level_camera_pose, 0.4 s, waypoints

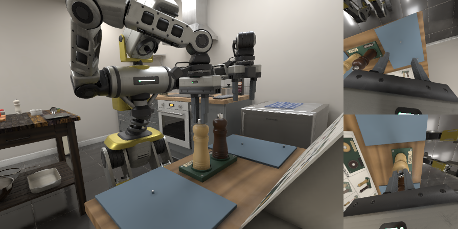R 78 115 515, 0 100 0, -77 0 63, 16. L 278 80 705, 0 100 0, 98 0 20, 60. Base. Camera 284, -1 19 98, 100 5 0
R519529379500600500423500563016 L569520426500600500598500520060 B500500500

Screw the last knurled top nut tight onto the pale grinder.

R519529379500600500443500582031
